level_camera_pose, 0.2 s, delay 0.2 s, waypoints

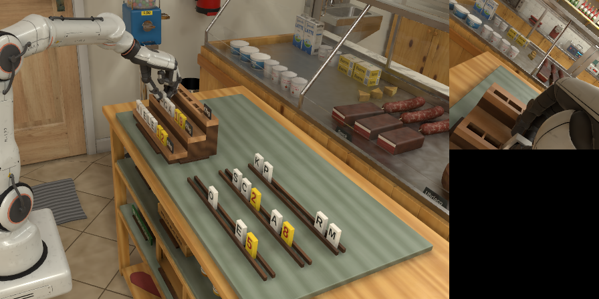R -163 644 1440, 15 98 8, 86 -17 47, 7, tips 21 52 176, 34 80 178, 9 80 178, -14 61 80, -31 59 72. Base. Camera 784, 3 51 86, 100 -6 0
R459661610515598508586483547007t500500500i500500500m500500500r500500500l500500500 B500500500

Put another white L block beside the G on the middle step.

R459663610516598509587482546000t501516494i498493497m499493496r499500499l501500500
